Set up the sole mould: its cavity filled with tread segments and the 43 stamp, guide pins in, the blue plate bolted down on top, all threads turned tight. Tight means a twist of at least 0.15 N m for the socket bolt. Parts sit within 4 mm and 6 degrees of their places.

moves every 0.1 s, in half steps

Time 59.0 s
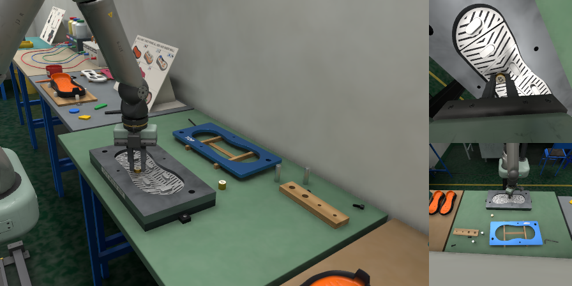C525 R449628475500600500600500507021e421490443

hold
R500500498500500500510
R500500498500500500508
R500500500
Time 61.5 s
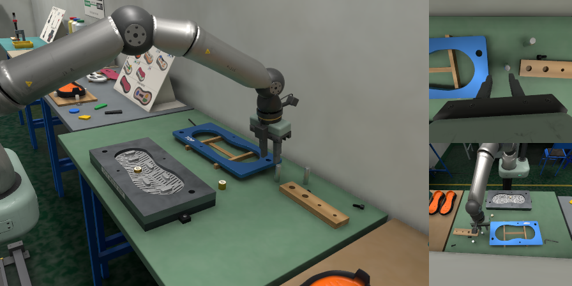C525 R546620482514598512563500422037e458531446

R536512505502510496500
R514506502
hold
hold
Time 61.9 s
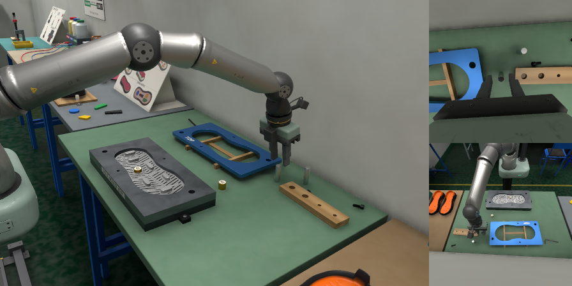C525 R551621482516598512559500420037e460537446

hold
hold
hold
R500512500500502500500
R500526498500502498500
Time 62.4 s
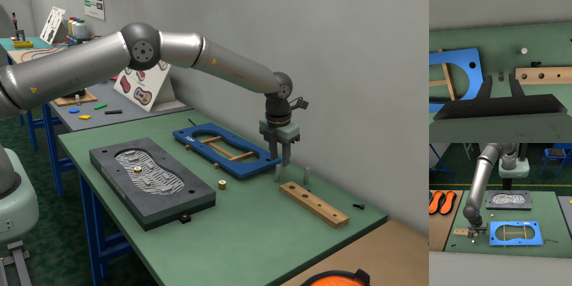C525 R551621482516598512559500420037e460537446

R500530498
R500524498
R500520500
R500514500
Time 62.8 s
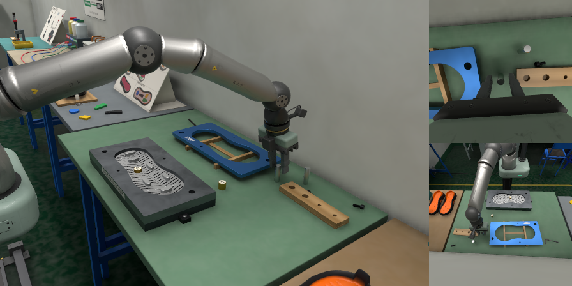C525 R551628482517598512559499419037e461539447

hold
hold
R500500500500500500464
hold
